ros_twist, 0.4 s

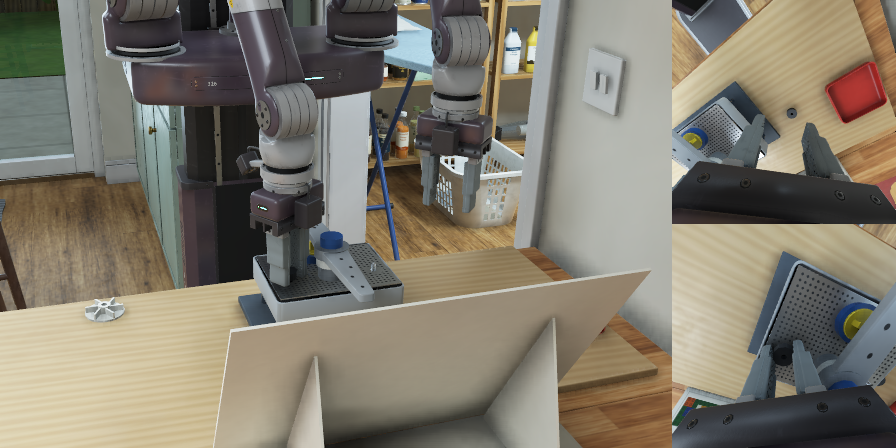R 497 -58 993, 0 0 -100, -57 82 0, 25. L 472 185 1064, 1 0 -100, 70 72 1, 48. Base. Camera 1502 -314 1519, -87 28 -40, 30 95 2

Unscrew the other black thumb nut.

right_twist: {linear: {x: 0.001, y: 0.002, z: 0.000}, angular: {x: 0.02, y: 0.01, z: 1.98}}
right_gripper: {position: 0.000}
left_twist: {linear: {x: 0.000, y: 0.000, z: 0.000}, angular: {x: 0.00, y: 0.00, z: 0.00}}
left_gripper: {position: 0.048}
cmd_vel: {linear: {x: 0.000, y: 0.000}, angular: {z: 0.000}}
